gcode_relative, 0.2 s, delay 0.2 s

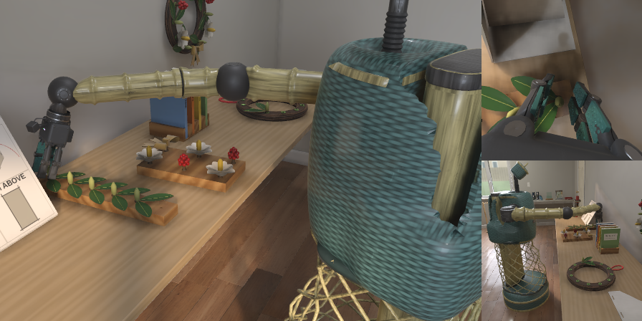R 803 494 66, 5 37 -93, 99 -12 0, 38. Base. Camera -457 965 684, 64 -64 -43, -70 -71 2

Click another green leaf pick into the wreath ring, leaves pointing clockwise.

G91 G1 X0.0 Y0.0 Z0.0 A0.0 B0.0 C0.0 S0.2
